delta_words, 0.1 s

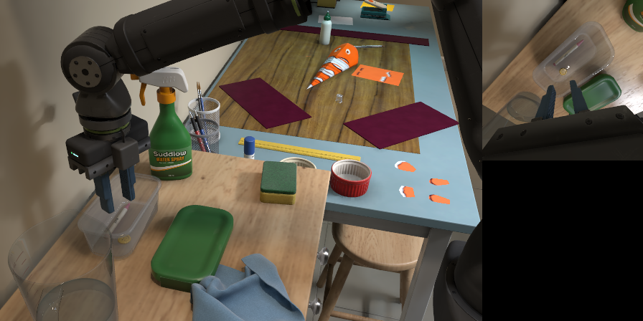R -180 470 598, 0 100 0, 63 0 78, 30. Camera 676, 1 55 83, 100 -2 0

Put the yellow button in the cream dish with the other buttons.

R left 1 down 13 away 2 ccw 2
